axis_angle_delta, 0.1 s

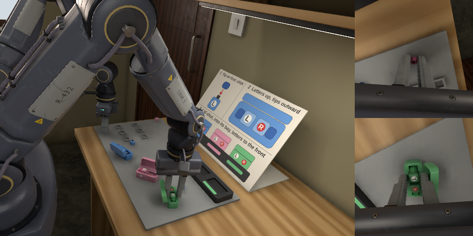R 450 -210 43, 0 0 -100, -94 35 0, 22. L 381 209 23, 0 0 -100, 43 90 0, 11. Base. Camera 131 -673 531, 49 76 -43, 87 -48 13

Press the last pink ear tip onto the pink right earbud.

right position: 0.0 0.0 0.2
left position: 0.0 0.0 0.1; gripper: 0.9
base: 0.0 0.0 0.0
